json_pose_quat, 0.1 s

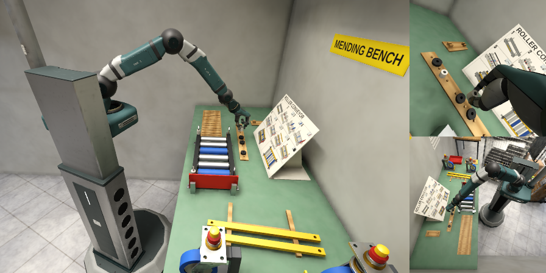R 494 -516 92, 3 -2 -100, 62 -79 4, 6, tips 15 33 124, 16 63 125, 7 44 66. Base. Camera -548 -728 654, 79 33 -52, 40 -92 2
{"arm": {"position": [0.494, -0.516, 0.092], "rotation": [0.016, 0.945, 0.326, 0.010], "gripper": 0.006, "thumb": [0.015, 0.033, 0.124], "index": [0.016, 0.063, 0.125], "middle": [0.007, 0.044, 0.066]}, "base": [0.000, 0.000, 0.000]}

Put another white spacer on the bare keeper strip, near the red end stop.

{"arm": {"position": [0.439, -0.529, 0.103], "rotation": [0.016, 0.957, 0.289, 0.010], "gripper": 0.000, "thumb": [0.016, 0.040, 0.122], "index": [0.016, 0.056, 0.124], "middle": [0.007, 0.044, 0.064]}}
